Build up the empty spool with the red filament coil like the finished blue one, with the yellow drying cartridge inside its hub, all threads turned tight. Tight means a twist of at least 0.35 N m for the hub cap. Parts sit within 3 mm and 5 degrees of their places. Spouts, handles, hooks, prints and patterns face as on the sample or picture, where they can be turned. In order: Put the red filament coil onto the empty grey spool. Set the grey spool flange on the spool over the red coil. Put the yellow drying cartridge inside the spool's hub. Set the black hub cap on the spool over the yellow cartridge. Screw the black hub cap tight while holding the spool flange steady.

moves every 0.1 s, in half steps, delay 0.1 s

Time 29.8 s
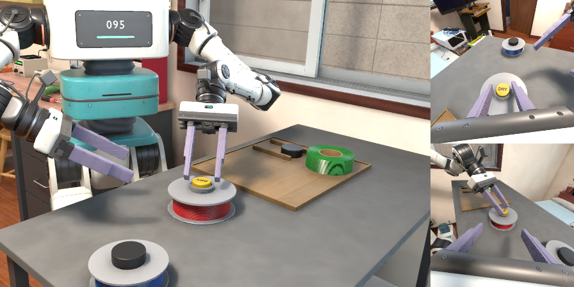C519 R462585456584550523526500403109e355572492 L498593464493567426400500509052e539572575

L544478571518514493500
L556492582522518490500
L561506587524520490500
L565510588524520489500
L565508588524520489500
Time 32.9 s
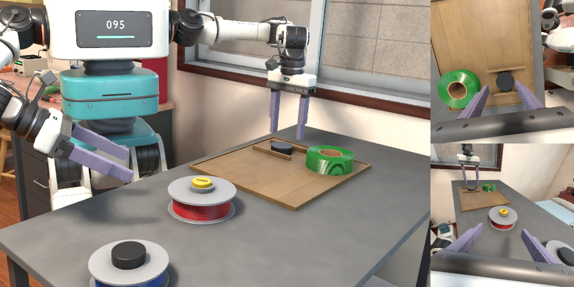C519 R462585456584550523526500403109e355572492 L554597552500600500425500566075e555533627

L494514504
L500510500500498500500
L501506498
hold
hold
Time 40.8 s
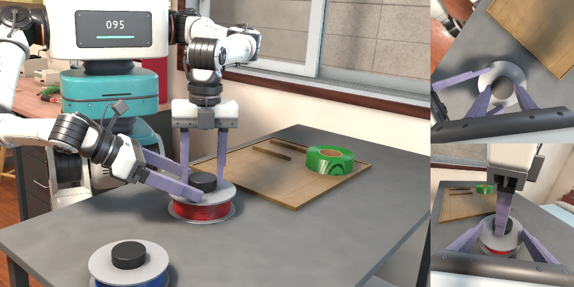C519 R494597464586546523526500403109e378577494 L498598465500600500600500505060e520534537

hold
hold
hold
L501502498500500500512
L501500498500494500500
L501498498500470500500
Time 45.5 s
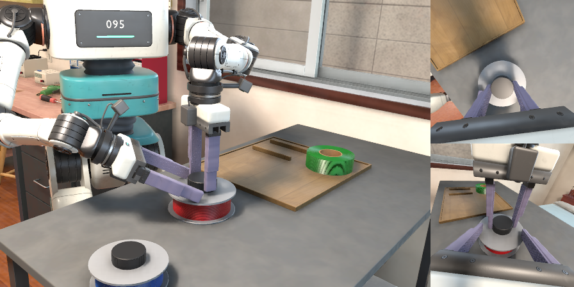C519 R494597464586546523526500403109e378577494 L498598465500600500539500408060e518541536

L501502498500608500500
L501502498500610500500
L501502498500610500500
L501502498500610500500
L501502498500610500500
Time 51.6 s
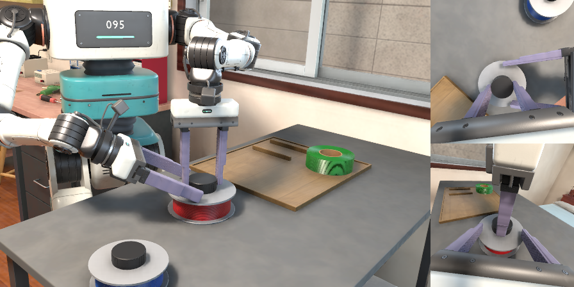C519 R494597464586546523526500403109e378577494 L498598465500600500402500478059e519538537

L501504498500556500500
L501506498500578500500
L501508498500590500500
L501510498500596500500
L501510498500596500500
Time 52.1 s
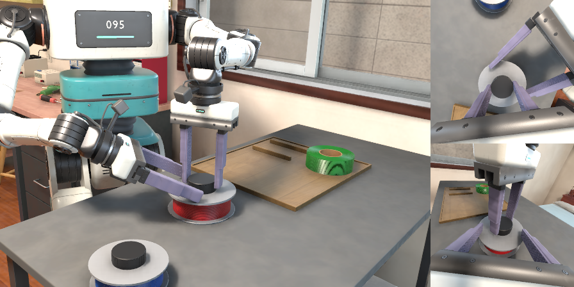C519 R494597464586546523526500403109e378577494 L498598465500600500409500541059e519537537

L501512498500596500500
L501514498500596500500
L501516498498596499500
L501518498498594499500
L501520498500586500500
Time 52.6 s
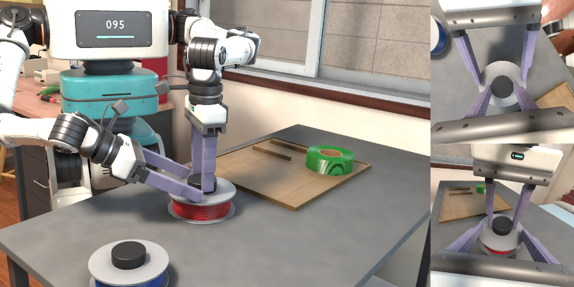C519 R494597464586546523526500403109e378577494 L498598465500600500476500597059e519535536

L501520498498580499500
L503522497498568499500
L505522498498554499500
L505522498498544499500
L503522497499536502500
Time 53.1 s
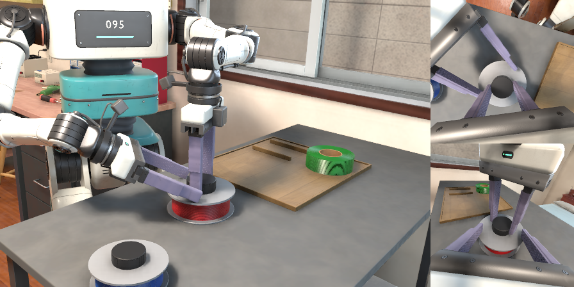C519 R494598464586546523525500403109e378577494 L497598465500600500534500594060e519535536

R496540498498498510500 L505522498499522502500
hold
hold
hold
R496530500 L505510498499506502516
R496520500 L505502498
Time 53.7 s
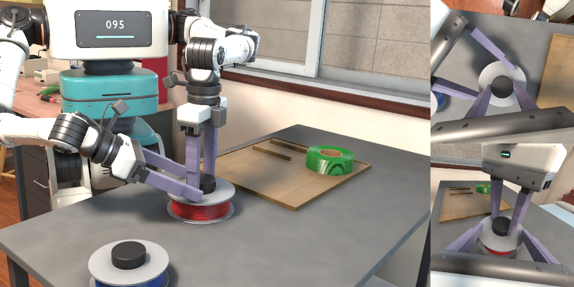C519 R494598464586546523526500403109e378577494 L497598465500600500544500590059e519534536

R496510498 L504500500
R496498498 L503496499
R490484498 L501482498
R480470496 L500464500
R455462488 L499440508
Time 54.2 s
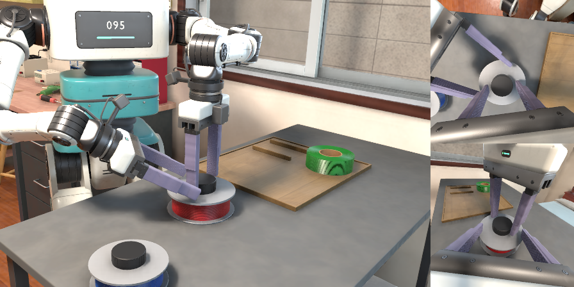C519 R492595463584550523526500403109e377575493 L498595465500600500547500588075e520533537

R432460482 L497426516
R424462479 L497432533
R430470481 L493448547
R447480486 L498468540
R467488490 L497482527
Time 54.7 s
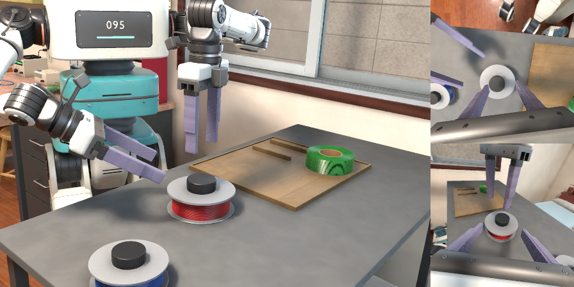C519 R474585458584550522526500403109e364572491 L497578473500600499547501588075e526526540

R481494494 L497492516
R488496497 L498496510
hold
hold
hold
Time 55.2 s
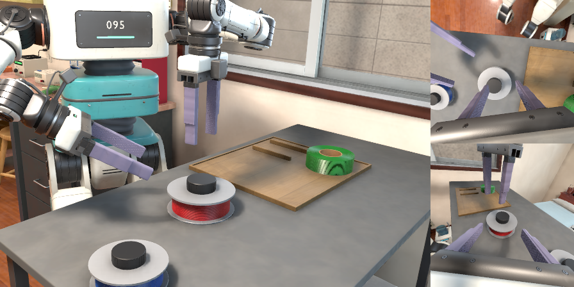C519 R470584457584550523526500404109e360571490 L497576476499600500547500589075e529525542

hold
hold
hold
hold
hold
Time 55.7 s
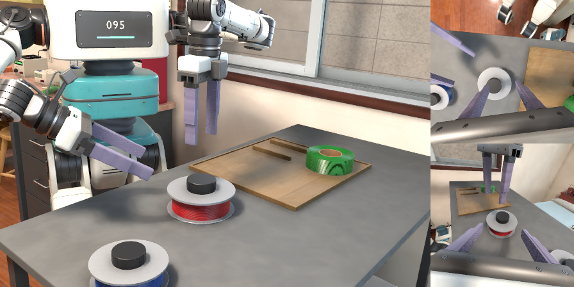C519 R470584458584550523526500404109e360571491 L497576476499600500547500588075e528525542

hold
hold
hold
hold
hold
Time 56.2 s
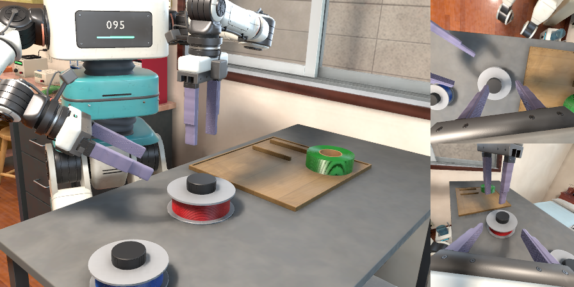C519 R470584458584550523526500404109e360571490 L497576476499600500547500589075e528525542

done
